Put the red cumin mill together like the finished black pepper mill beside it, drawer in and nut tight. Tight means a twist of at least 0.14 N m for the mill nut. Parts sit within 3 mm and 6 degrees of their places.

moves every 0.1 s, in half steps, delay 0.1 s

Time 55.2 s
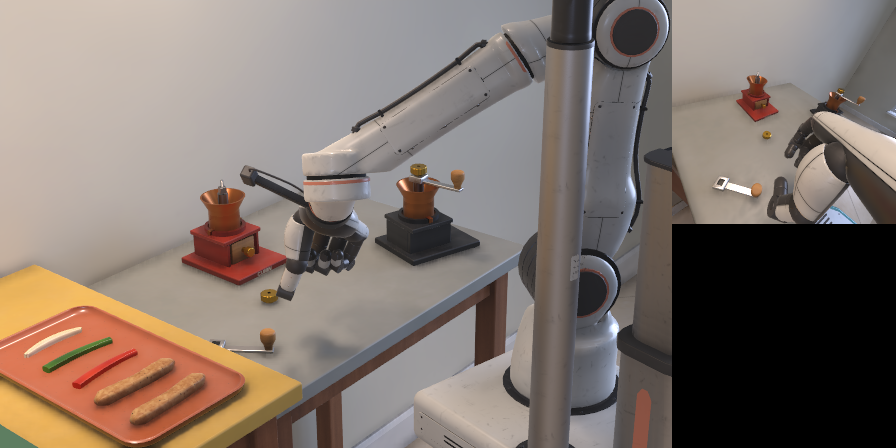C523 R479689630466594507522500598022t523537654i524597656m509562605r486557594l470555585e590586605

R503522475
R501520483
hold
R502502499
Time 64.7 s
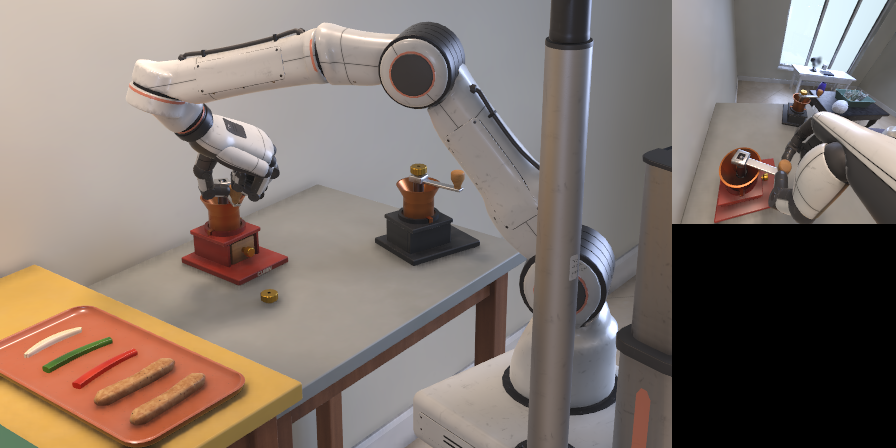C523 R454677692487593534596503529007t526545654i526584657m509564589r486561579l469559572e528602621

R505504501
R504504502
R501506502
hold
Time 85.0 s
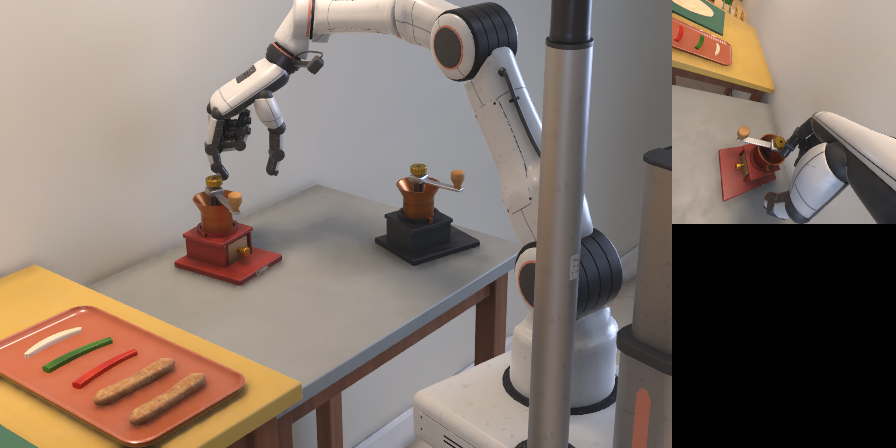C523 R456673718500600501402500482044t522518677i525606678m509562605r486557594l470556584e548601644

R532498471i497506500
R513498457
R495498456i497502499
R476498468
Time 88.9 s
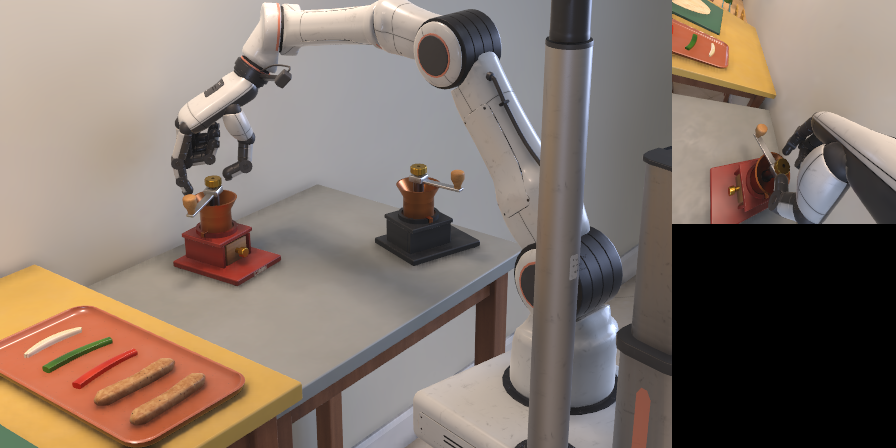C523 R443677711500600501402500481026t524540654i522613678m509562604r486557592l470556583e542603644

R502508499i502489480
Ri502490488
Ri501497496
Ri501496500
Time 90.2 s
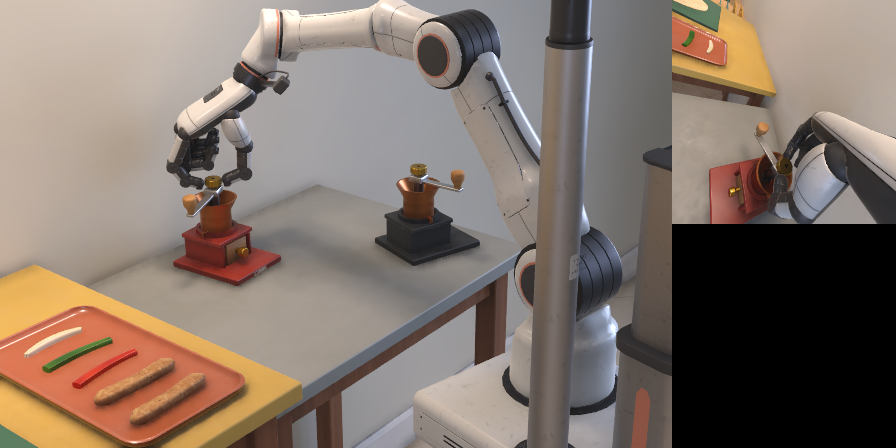C523 R443679711500600501402500483015t524540655i525591657m509562605r486557594l470556585e542603644

R503498501t500499500i500498499
R503498501500504500500t500502498i501495497m500500498r500500498l501500498
R502498499501506502500t500506497i501491496m500499495r500500496l501500496
R504498500501512502500t500508497i501490496r500500496
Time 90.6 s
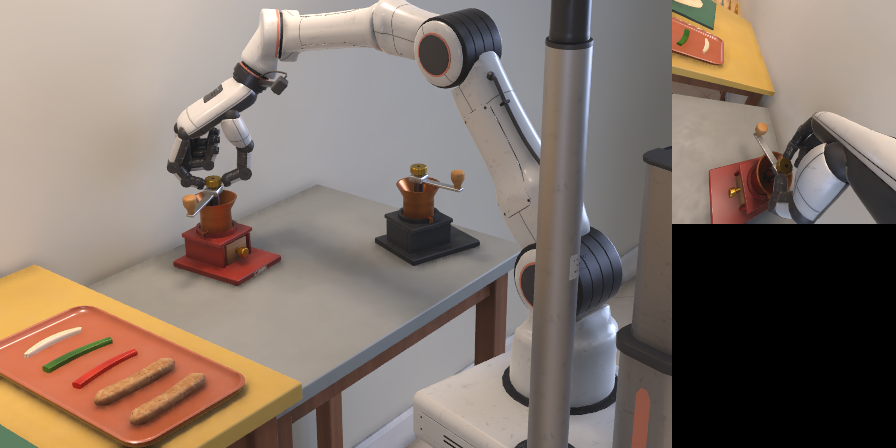C523 R443679711500600501401501485013t524541654i525589657m509562605r486557594l470556584e542602643

R504496500500524500500m500500495r500500496l501501496
R504496500500538500500t502509498i502490497m500500495r500500496l501501496
R506496499501550502500r500500496
R506496499501554502500t502509497m500500496r500501496l500501497
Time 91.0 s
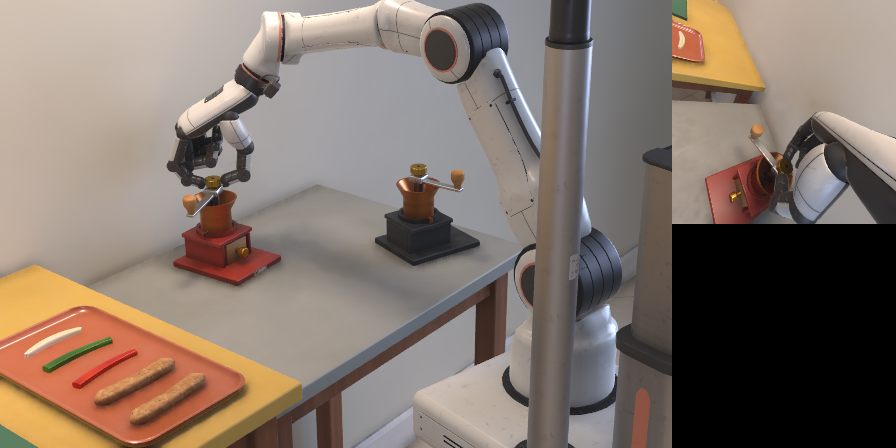C523 R443679711500600501400501499011t523542654i525588656m509561599r486557589l470556580e545599639

R505498497503552501500i501490496m500500496r500501496l500501497
R505498497502552499500i501490495m500500496r499501496l500501497
R505498497502552499500m500501496r499501497l500501497
R505498497502548499500
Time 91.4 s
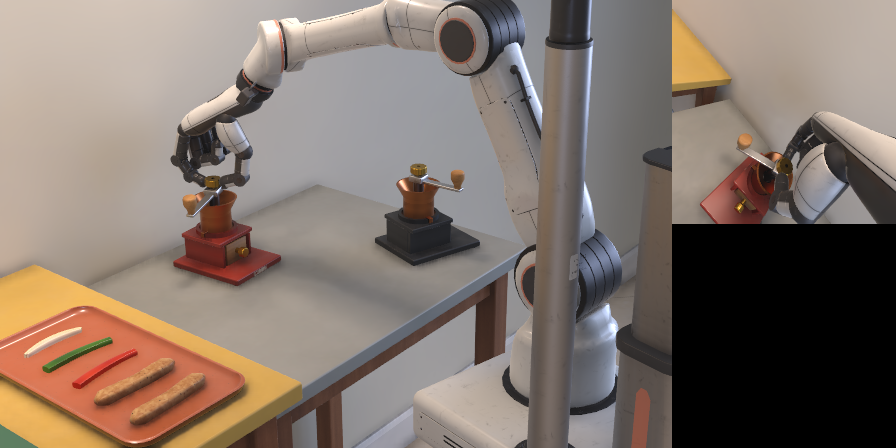C523 R443679710500600500409500542011t524543654i525588657m509561593r486558583l470558575e549594631

R505498497503546501500m500502498r500502498l500501498
R502498496502548499500
R502498496502550499500
R502498496503550498500m500501499r499502499
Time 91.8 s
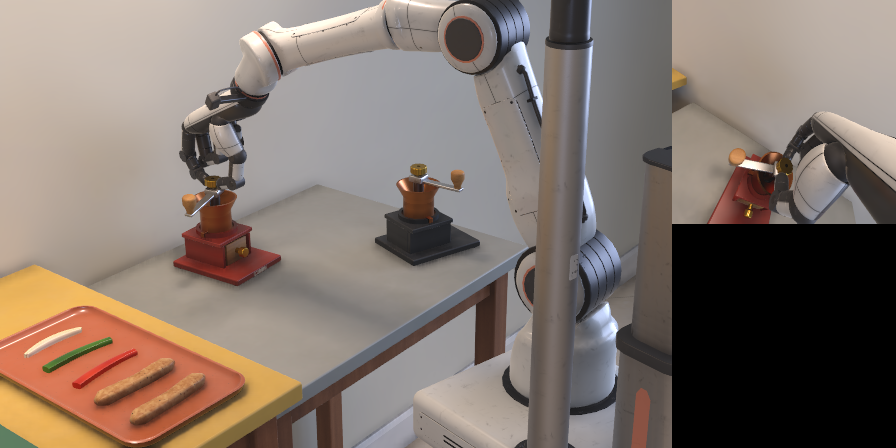C523 R443679710499600500427499568011t524543654i525588656m509563590r486559580l469559573e549593627

R504498495503556498500
R504498495502566499500
R502498496501572497500
R502498496501578497500
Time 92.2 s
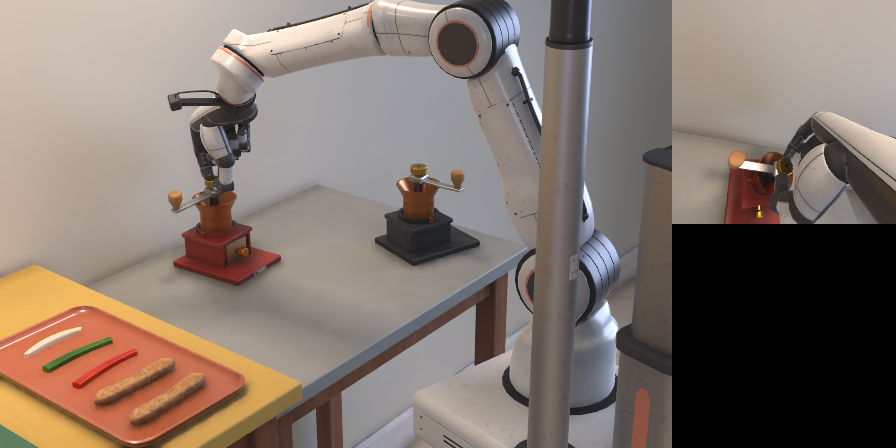C523 R443679710498600500467499594012t524543654i525588656m509564589r485561579l469559572e545594625

R501498495501580497500
R500498496501580497500
R500498496501574497500
R500498496501566497500
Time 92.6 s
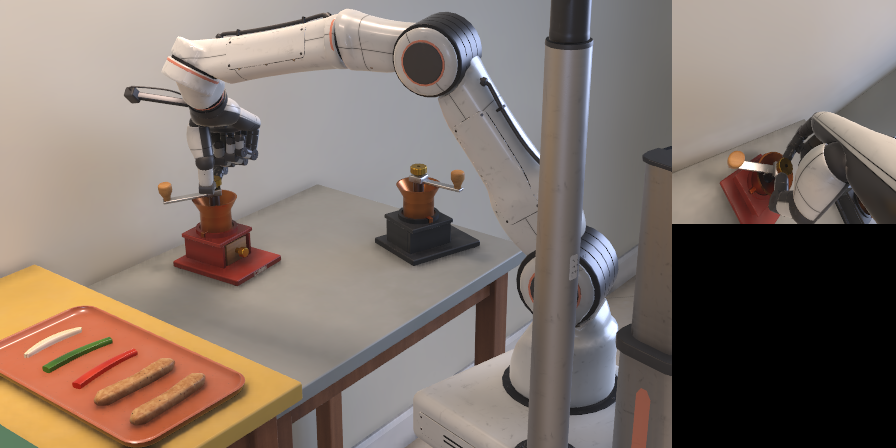C523 R443679709498600501525500597012t524543654i525588656m509564589r485561579l469559572e532602628

R500498496500554496500
R500498496498540497500
R501498497499526498500t501504499i501494498
R501498497499514498500t500501500i500499500
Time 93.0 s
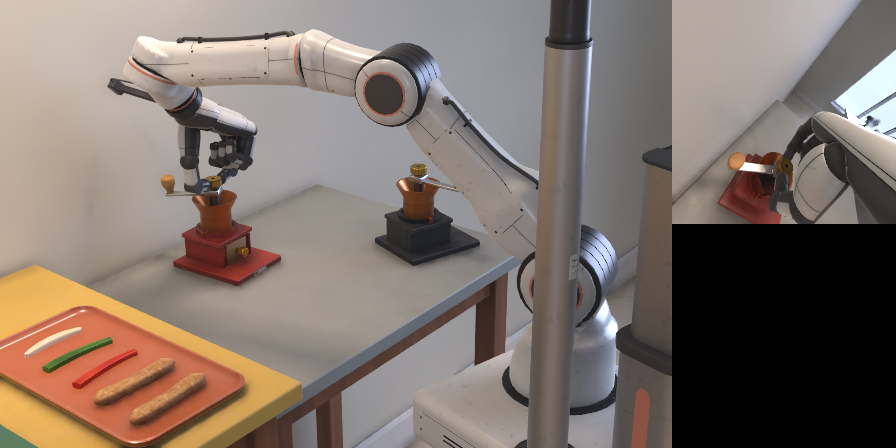C523 R443679709500600501562499579012t524543654i525588657m509564589r485561579l469559572e520613632

R501496497499508498500t500499500i500501500
Rt500498499i500501499
R502498499498498501500t500497500i500501499
R503500498498486501500t500497500i500502499
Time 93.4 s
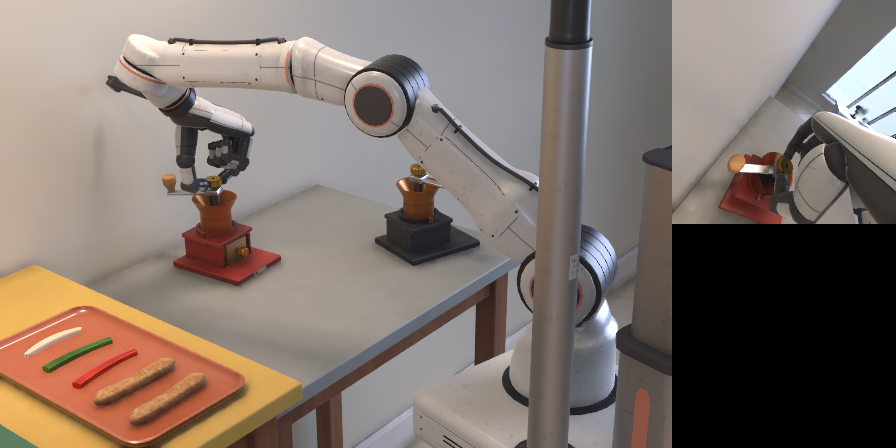C523 R443679709500600501568499574014t523542654i524590657m509564589r485561579l469559572e517617634

R504498500500470500500
R504496500500454500500
R503496501501442502500r501500500l499500500
R504496502501430502500i500501500m500499504r501499502l499499502
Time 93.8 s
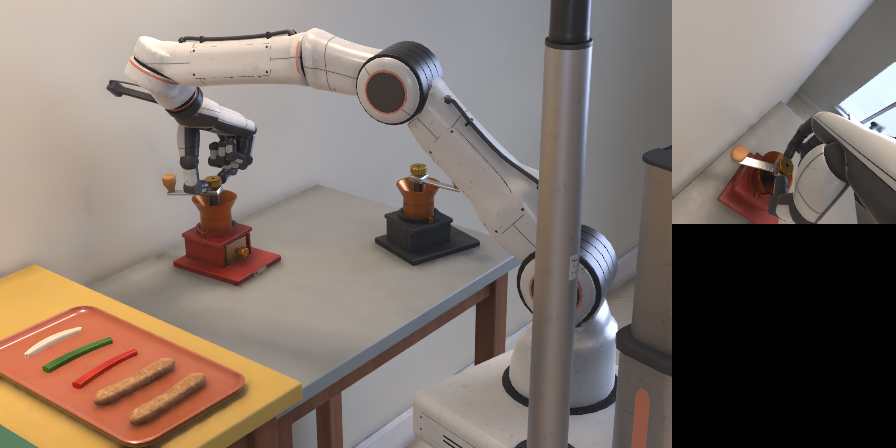C523 R443679709501600500551499586018t523539654i524593656m509564589r485561579l469559572e523610631

R505496501501424502500t501501500m500499508r501495505l501496504
R504496500499422503500m500499508r500497508l501499506
R503496501500420504500m500500509r500499505l501497505
R504496502500422504500t500500501m500499508r499500504l501499507
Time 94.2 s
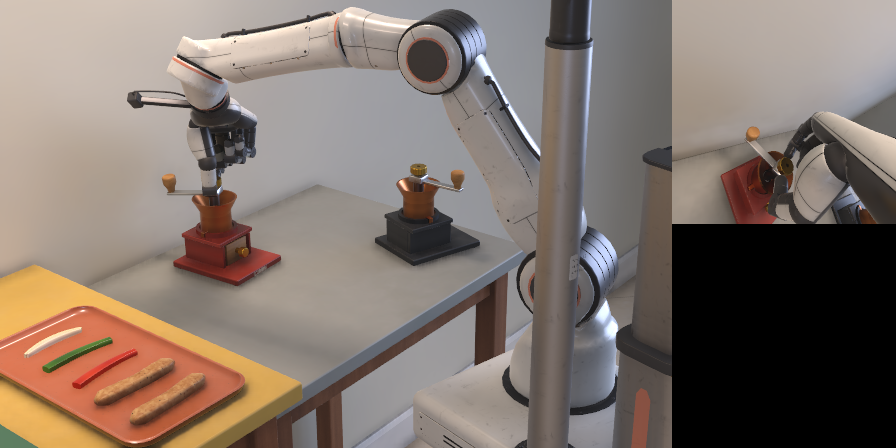C523 R443679709502600500498500600018t524539654i524594656m509563596r487557585l469556576e537598626

R504496502500428504500m500499507r499500503l501499506
R504496502500438504500m500500503
R504496502500446504500m500500502r500500503l501500502
R504496502498450504500r500500503
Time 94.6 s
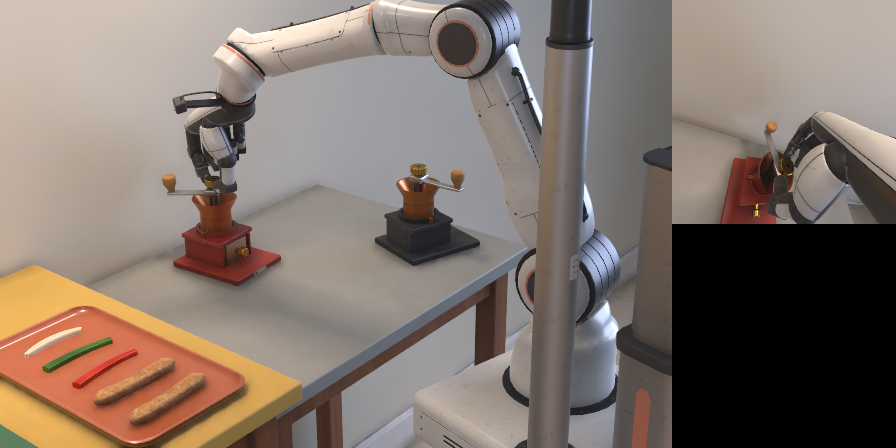C523 R443679710501600501447500585017t524539655i524594656m509562605r486557590l469555583e547593625

R504496502498452504500r500500503
R502496503499452503500r500500502
R501496502499452503500
R501498502499450503500
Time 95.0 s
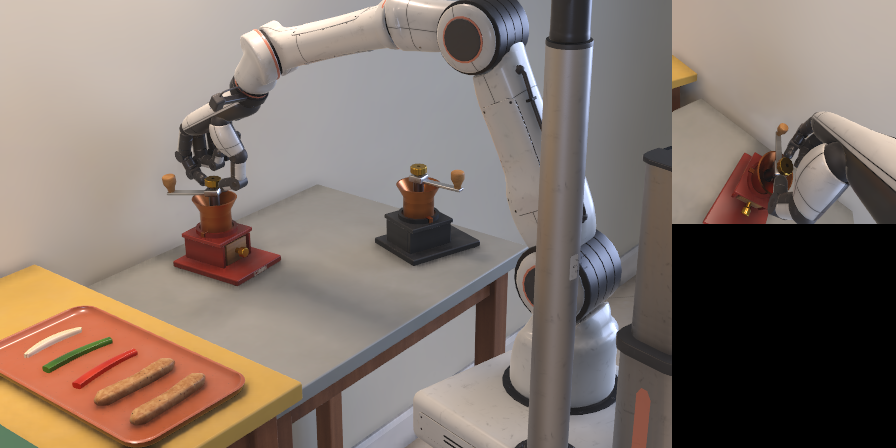C523 R443679710501600501422500563017t524539655i524594656m509562605r486557593l470555584e549593628

R503498501498450504500
R501496502497450502500
R501498502498444501500
R501498502498436501500
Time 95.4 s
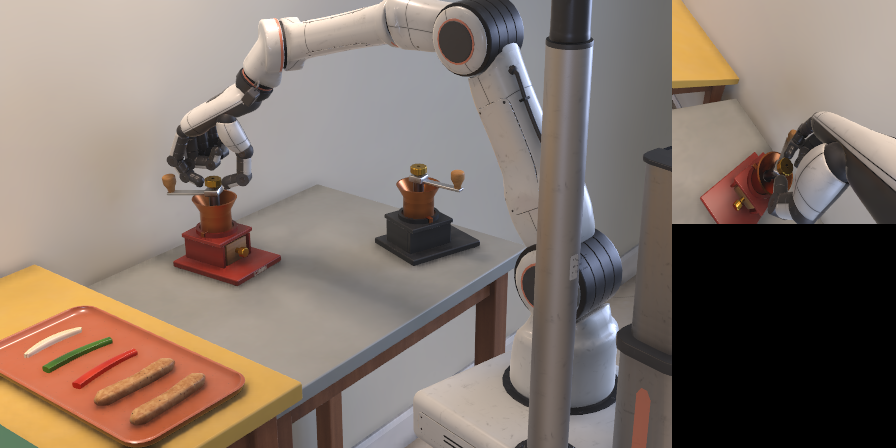C523 R443679710501600502403500525017t524539655i524594656m509562605r486557593l470555584e548596634

R501498502497428502500
R500498500496426500500
R500500500496426500500
R499500498496434500500
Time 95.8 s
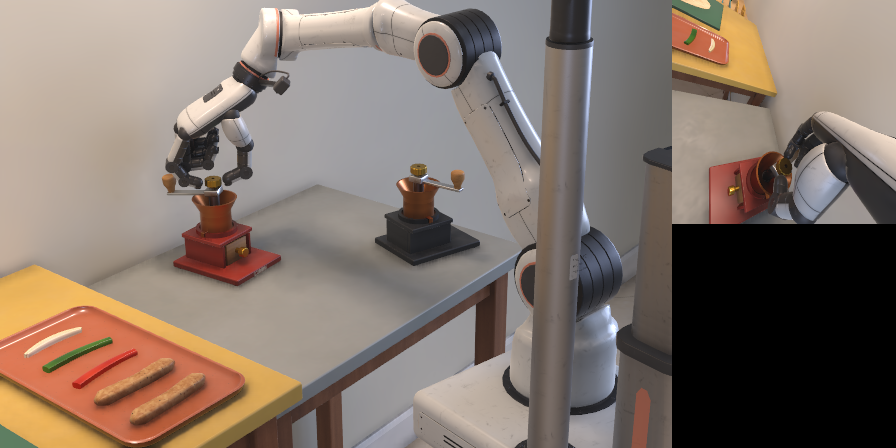C523 R443679711500600503403501474017t524539655i524594656m509562605r486557593l470555584e541604645

R502500499496448498500
R502500499496462498500
R502500499497476499500
R503500498
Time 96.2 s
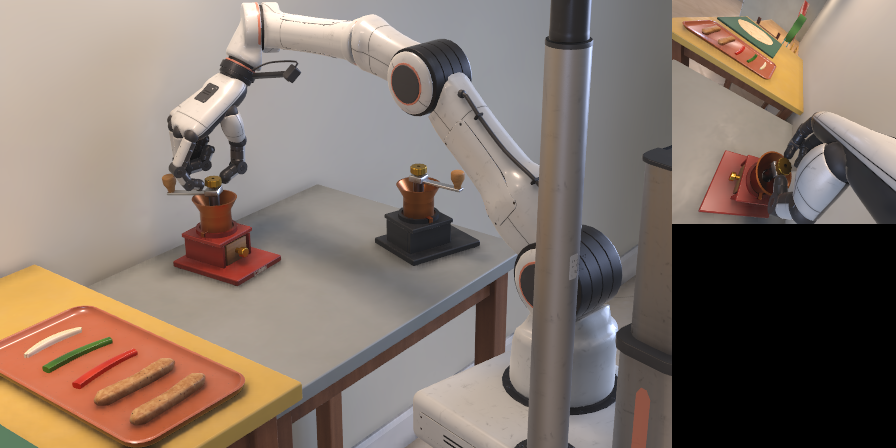C523 R442679711499600502422501438017t524539655i524594656m509562605r486557593l470555584e533618656

hold
hold
R503500501499500498500
R503498501
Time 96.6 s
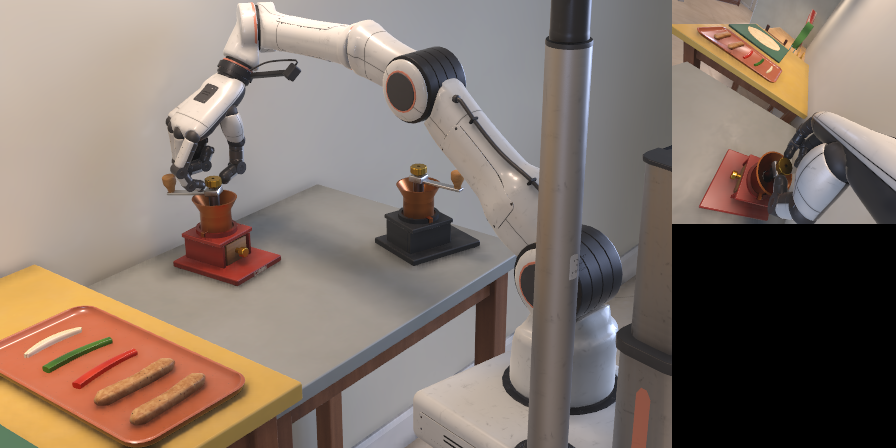C523 R442679710500600502425501434017t524539655i524594656m509562605r486557593l470555584e531620657

hold
hold
R502496496t500505500i500495500
R502494496500502500500
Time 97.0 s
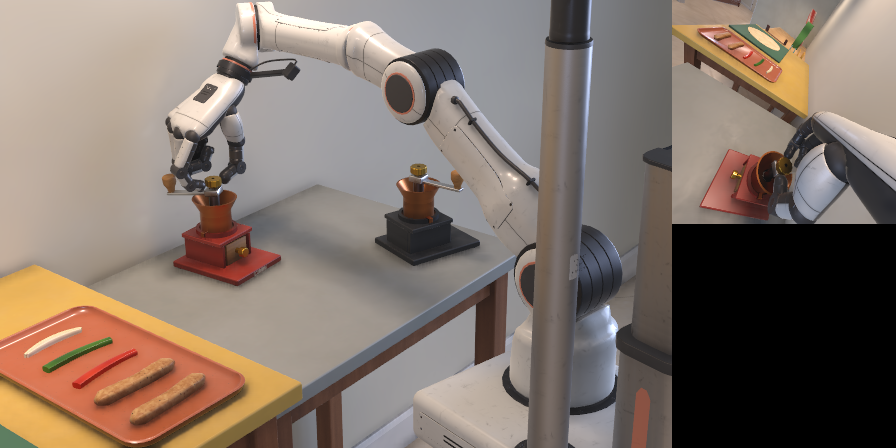C523 R442679710500600501425501434017t524539655i524594656m509562605r486557593l470555584e531621657

R502494499500504500500i500495500
Rt501498499i501495500
R502498499500504500500t500500498i500498499
R502498499501506502500t501504497i501496497m500500497r500500498l500501498
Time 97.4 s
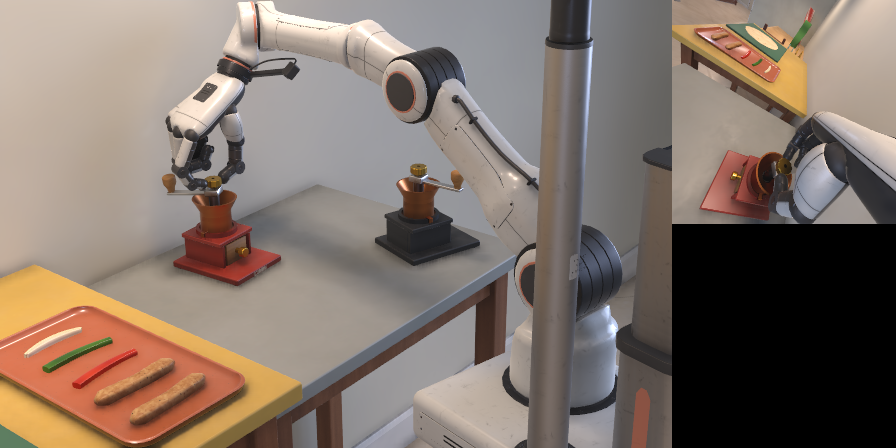C523 R442679710500600501424501436013t524542655i525589657m509562605r486557593l470555584e531620657

R504498500501516502500t501509497i501493496m500499495r500500496l501500496
R504496500500528500500t501509497i501492496r500500496l501501496
R504494500500542500500t501509497i501491497m500500495r500500496l501501496
R504496500501556502500m500500495r500500496l501501496
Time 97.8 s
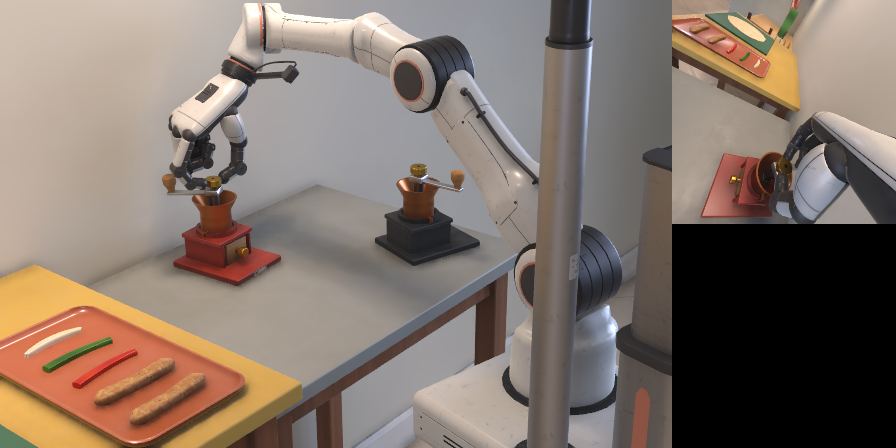C523 R442679710501600501414501449010t524543654i525588655m509561601r486557589l470556580e534615654

R506496499502570503500m500500496r500501496
R506496499501576502500m500500496r500501496l500501497
R505496497503572501500m500500496r500501496l500501497
R505496497504566502500m500500496r500501496l500501497
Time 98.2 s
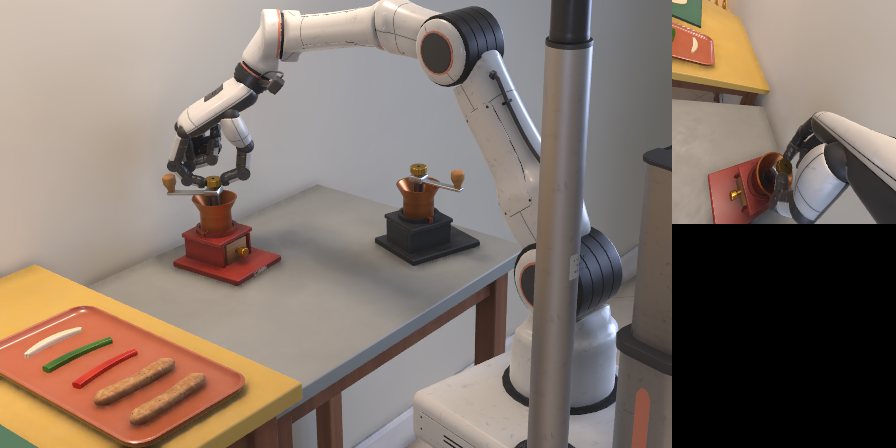C523 R443679711501600499400501499010t524543654i525588656m509561595r486558584l470557576e543602642

R505496497504562502500m500501497l500501497
R504496495504556500500m500501497r499502498
R504496495503550498500
R504496495503548501500t502508498m500502498r499502499l500501499
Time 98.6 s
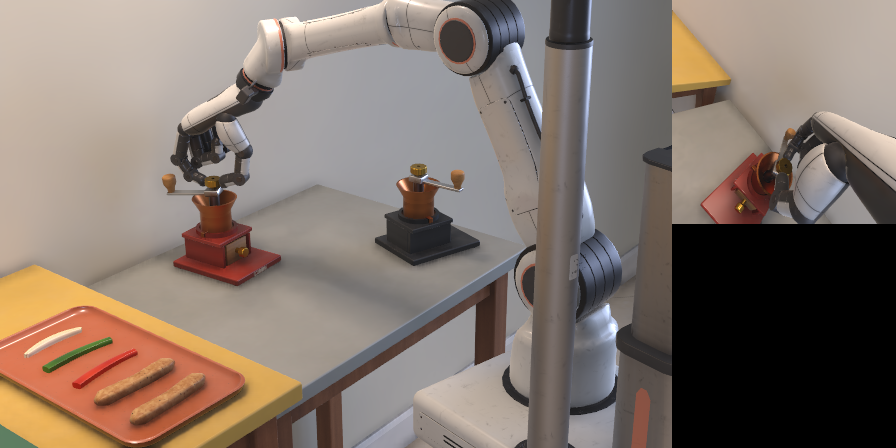C523 R443679710500600500409500542010t523543654i525588656m509562590r486559581l469559573e549595632

R504498495503548501500
R504496495503548498500
R502496496503548498500
R501498495502550499500
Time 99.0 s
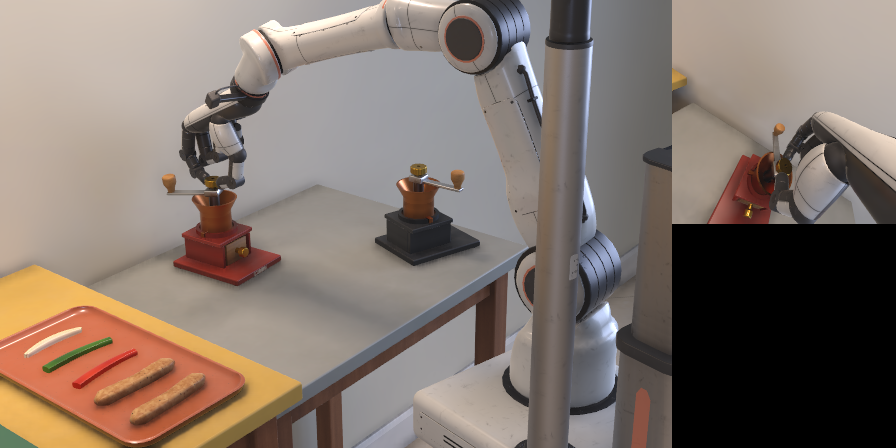C523 R443678710499600500430499572011t524544654i525588656m509564589r486560580l469560572e550593627

R501498495502556499500
R501498495501562497500
R501496495502566496500
R501498495502576496500
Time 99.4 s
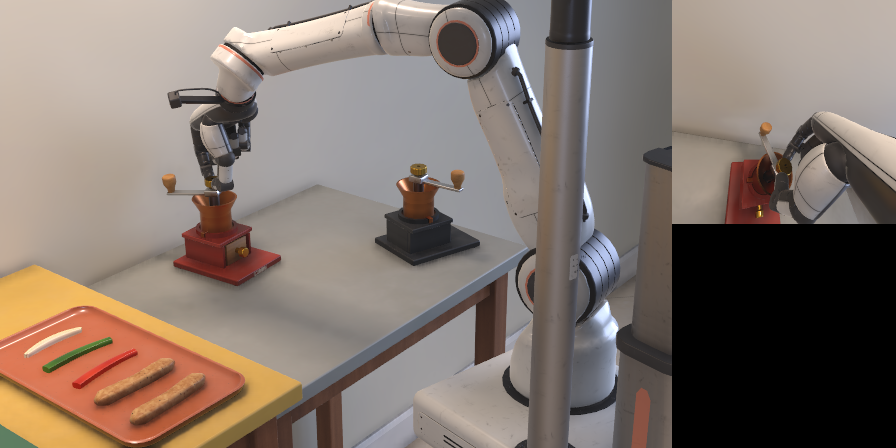C523 R443678710498600499467500594011t524544654i525589656m509564589r486560580l469560572e546594625

R501496495502584496500
R500496496502582496500
R500498496501578497500
R500498496501570497500
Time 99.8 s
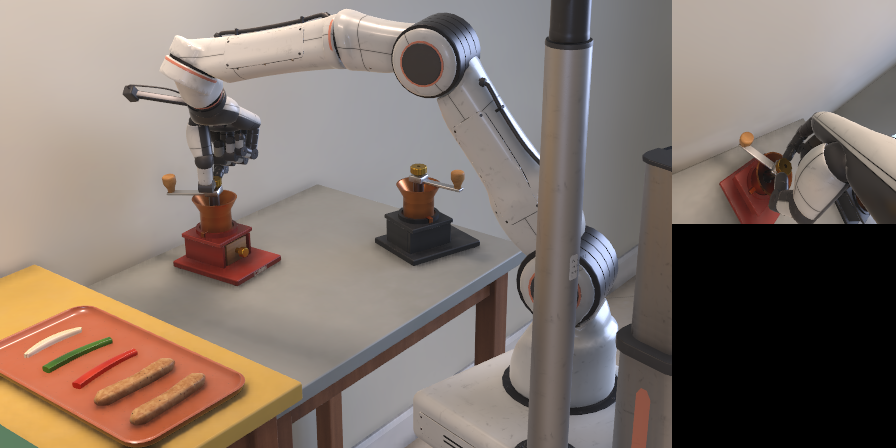C523 R443678709498600501527500596011t524544655i525588657m509564589r486560580l469560572e533600627

R500498496501560497500
R498496497498544497500
R499496498498530497500t501505498i501494497
R501498497499516498500t500501500i500499500
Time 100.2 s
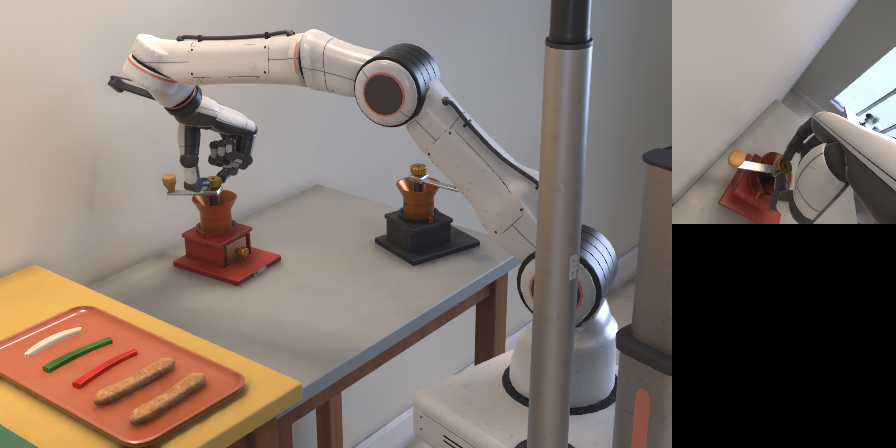C523 R443678709499600501563500578011t524544655i525589657m509564589r486560580l469560572e520612632

R501496497499508498500t500499500i500501500
R501496497499506498500t500498500i500501500
R502500499500500500500t500497500i500501499
R503498498500486500500t500497500i500501499
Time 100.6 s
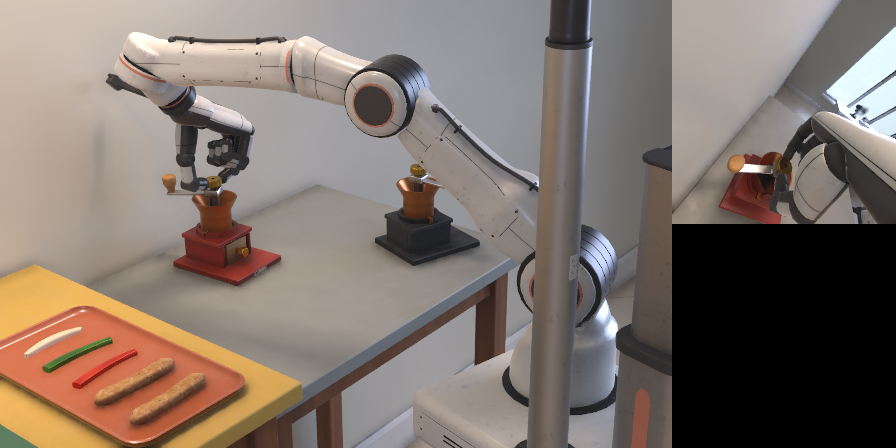C523 R443678709500600501568500574014t523542655i524591657m509564589r486560580l469560572e517617634

R503498498500470500500i500502499
R503498501500456500500
R504496502500444500500i500502500
R505496501501432502500i500501500r501500500l499500500
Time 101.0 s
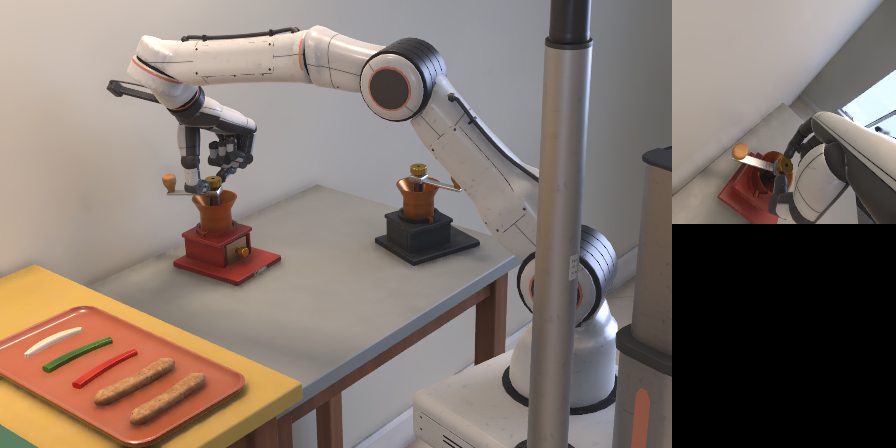C523 R443679709501600500547499588018t523540655i524594656m509564589r486560580l469560572e522610631

R505496501500422504500m500498507r501499502l500498505
R504496500500420504500t501500500m500497510r501497509l500498504
R504496502499420503500m500498511r500499507l501497508
R503496501500424504500m500500509r499499504l501499503
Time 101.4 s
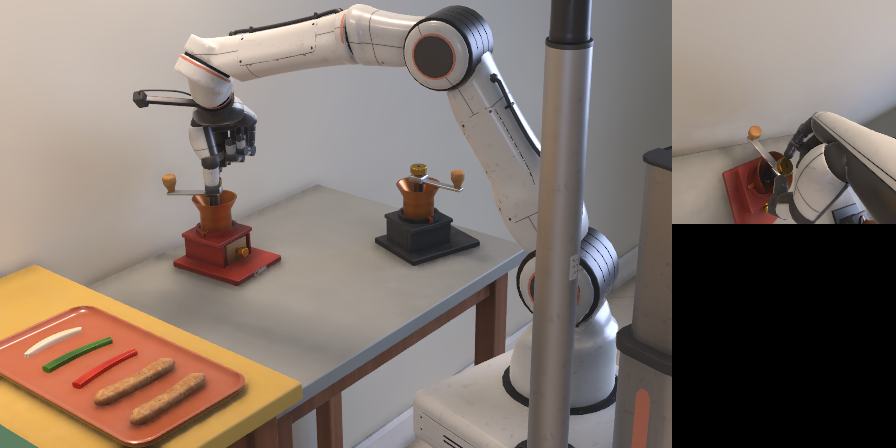C523 R443679709501600500498500600017t524539655i524594656m509562595r487559583l468558576e537598626

R504496502500430504500m500501506r499500503l502498505
R504494502500438504500l501499504
R504496502500446504500m500500502r500500503
R504496502500450504500i500499500r500500503l500500502
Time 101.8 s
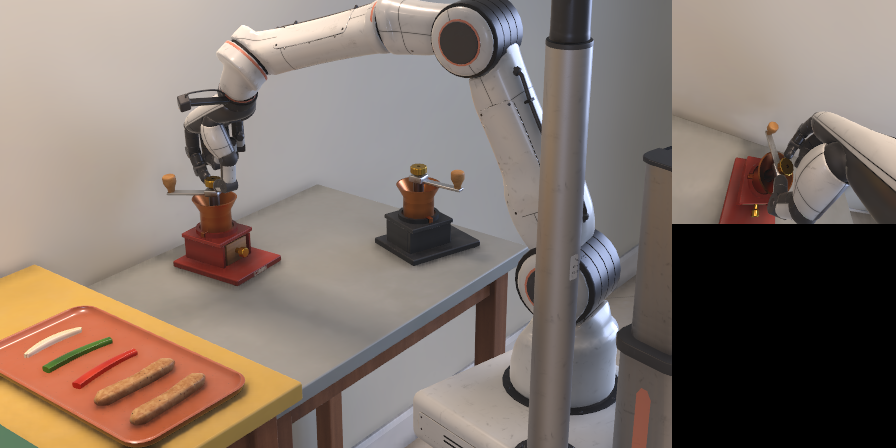C523 R443679709501600501447500585017t524539655i524595656m509562604r486558590l470555582e547593625

R504496502499450503500r500500503
R502496503499452503500l501500501
R502496503498452504500r500499501
R501496502498450504500
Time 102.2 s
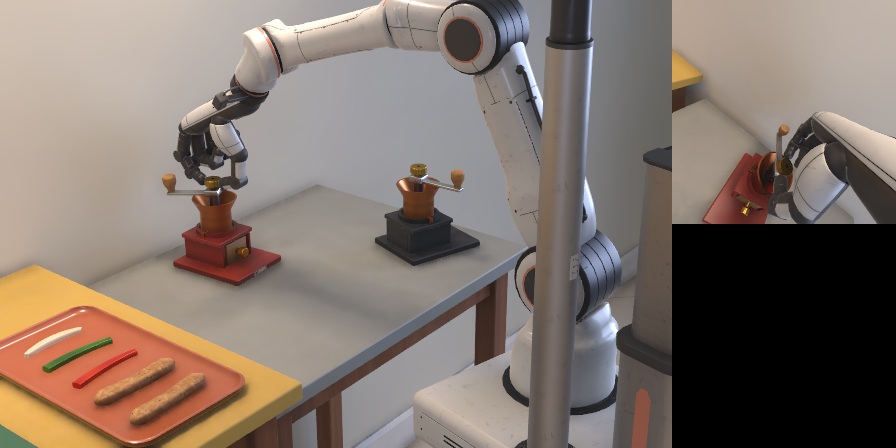C523 R443679710501600502417500556017t524539655i524594656m509561605r486558593l470555584e549593628

R501498502499450503500
R501498502498448501500
R502498499497442502500
R500498500497434502500
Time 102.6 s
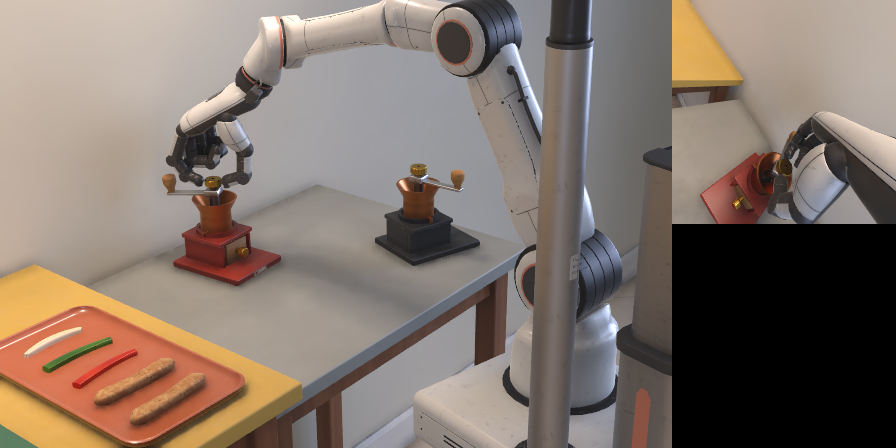C523 R443679710501600503403500526017t524539655i524594656m509561605r486557593l470555584e548596633

R501498502497428502500
R500498500496426500500
R500498500497426499500
R500500500497436499500
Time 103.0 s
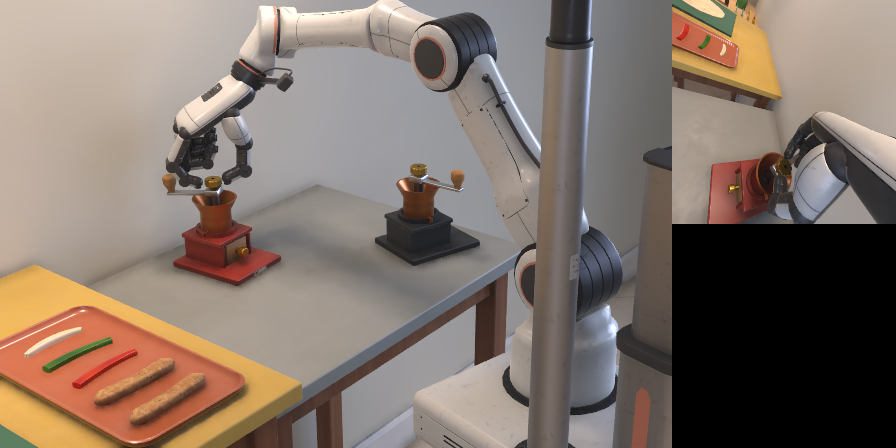C523 R442678710500600503406501467017t524539655i524594656m509561605r486557593l470555584e541604645

R502500499497448499500
R502500499496462498500
R502498499496476498500
hold
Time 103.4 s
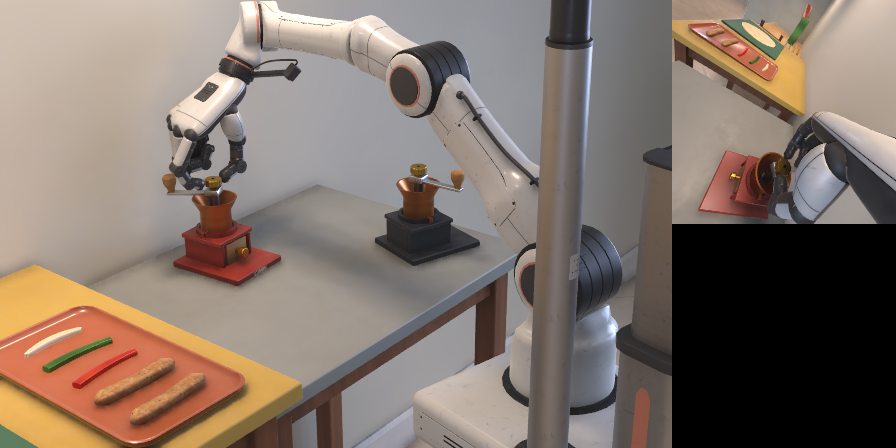C523 R442678710499600503422501438017t524539655i524594656m509561605r486557593l470555584e533617655

R503500498497498499500
hold
hold
Rt500505500i500495500
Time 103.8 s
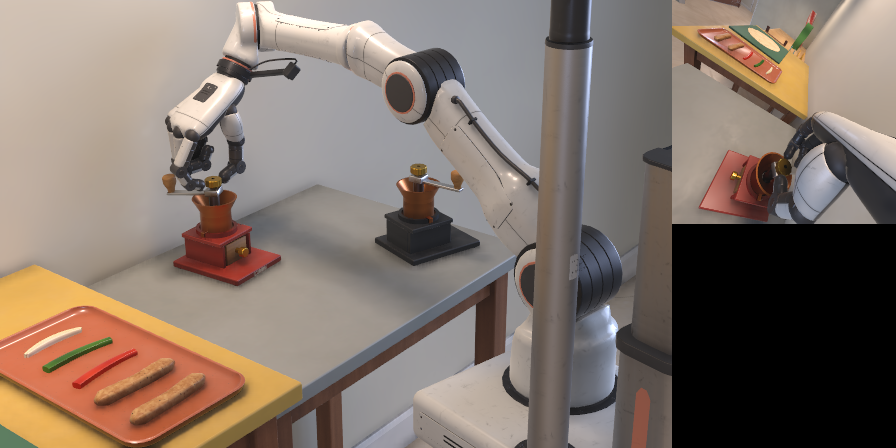C523 R442679710500600501425501434017t524539655i524594656m509561605r486557593l470555584e531620657

R504498500500502500500
R504498500500504500500i500495500
R502498499500504500500t500498500i500499500
R502498499500504500500t501502498i501496498m500500499r500500499l500501499
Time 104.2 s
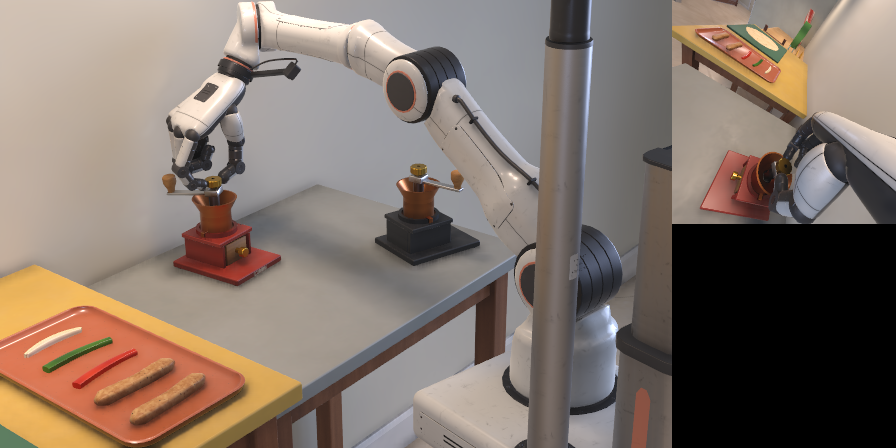C523 R442679710500600501424501435012t524542655i524590657m509561605r486557593l470555584e532620657

R502498499500506500500t501506497i501493496m500500495r500500496l500500496
R503498498500516500500t501509497i501491496l501500496
R504498500500526500500t501508497m500500495r500500496l501501496
R504496500501542502500t501509497i501491497m500500495r500500496l501501496
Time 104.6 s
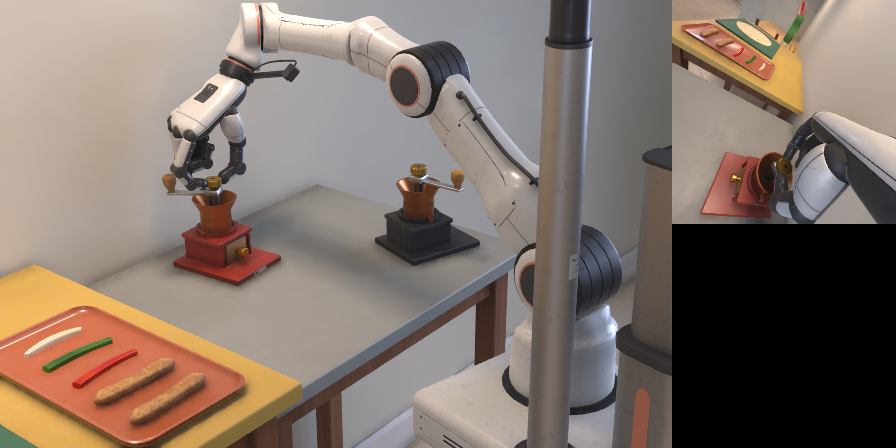C523 R442679710501600501418501443011t524543654i525588656m509561601r486557590l470555581e533617655

R504496500503558501500t502509497r500501496
R506496499503570501500m500500496r500501496l500501497
R506496499503576501500m500500496r500501496l500501497
R505496497504574502500
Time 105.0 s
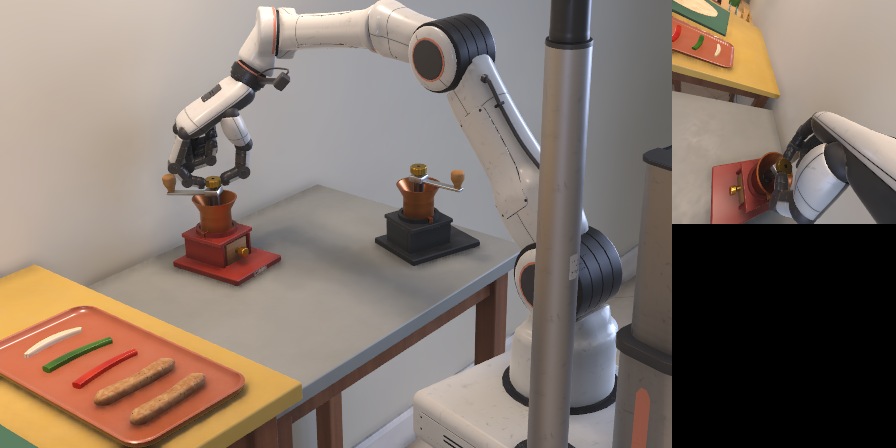C523 R443679710501600500401501484010t524543654i525588656m509562595r486557585l470557576e541605646

R505496497504566502500m500501496r499501497l500501497
R505496497504560502500
R505498497504554500500m500501497r499502498l500501498
R504498495504552500500
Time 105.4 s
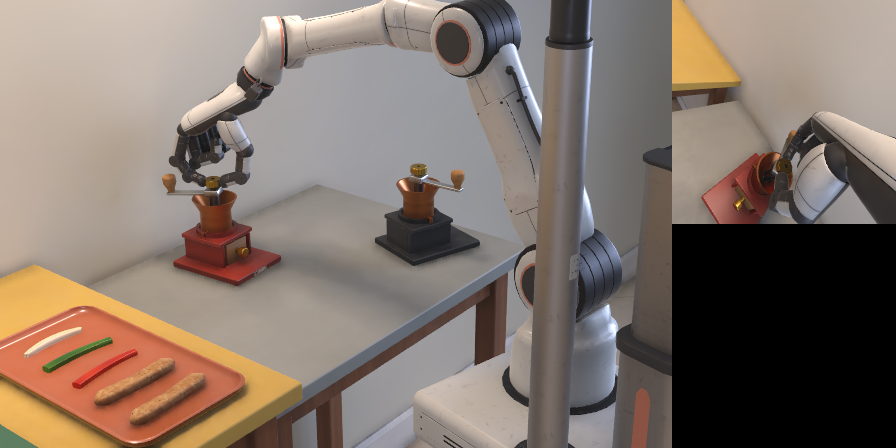C523 R443679710500600500406500533011t524543654i525589656m509563590r486558581l469558573e548596634

R504498495503550501500
R504498495502548499500m500501499r500502499l500501500
R502498496503548498500
R502498496503548498500
